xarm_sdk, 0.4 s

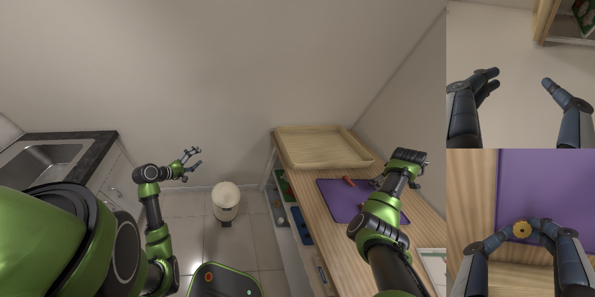R 679 -599 903, 1 -1 -100, -52 86 -1, 22, tips 0 -19 145, 12 21 147, -12 19 146. L 523 264 1013, 84 -54 0, 0 -1 -100, 70, tips 0 44 145, 12 -42 147, -12 -42 147. Base. Head 16 46. Camera 111 21 1550, 67 19 -72, 28 -96 0
right.set_servo_cartesian([679.3, -599.1, 903.4, -179.2, -0.1, -149.0])
right.set_gripper_position(148)
right.move_thumb(0.0, -19.1, 144.6)
right.move_index(11.5, 20.7, 146.7)
right.move_middle(-11.5, 19.3, 146.3)
left.set_servo_cartesian([523.0, 264.1, 1013.4, -89.7, -0.4, -122.9])
left.set_gripper_position(469)
left.move_thumb(0.0, 44.3, 145.3)
left.move_index(11.5, -42.4, 146.5)
left.move_middle(-11.5, -42.4, 146.6)
base.move(0.0, 0.0, 0.0)
head.move(16.1, 46.0)

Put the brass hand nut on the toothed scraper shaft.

right.set_servo_cartesian([670.5, -544.8, 972.9, -180.0, 4.5, -145.0])
right.set_gripper_position(48)
right.move_thumb(0.0, -3.1, 138.6)
right.move_index(11.5, 5.7, 141.7)
right.move_middle(-11.5, 5.2, 141.3)
left.set_servo_cartesian([522.9, 264.3, 1013.4, -89.7, -0.4, -122.9])
left.set_gripper_position(472)
left.move_thumb(0.0, 44.8, 145.3)
left.move_middle(-11.5, -42.4, 146.5)
base.move(-0.2, -0.1, 0.0)
head.move(16.0, 45.9)
